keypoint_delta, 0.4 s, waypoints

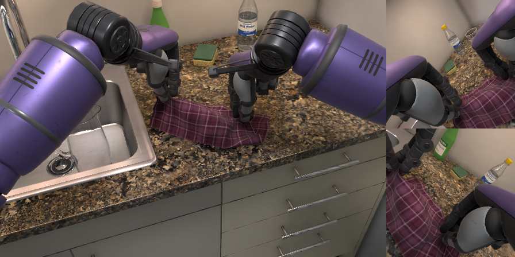R 109 674 796, 0 100 -1, -12 1 99, 0, tips 26 74 217, 42 94 220, 11 89 218, -17 75 98, -39 74 89. L -94 592 802, 5 99 16, -30 17 -94, 0, tips 26 -69 219, 42 -90 219, 12 -90 219, -18 -75 98, -39 -73 89. Camera 713, -3 67 74, 100 4 0

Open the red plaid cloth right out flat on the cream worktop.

R514458478498501518500498518t502517494i498492497m499494498r499500500l501500500 L500500500501499500501499500t502478492i497510496m499510495r500499500l501500500
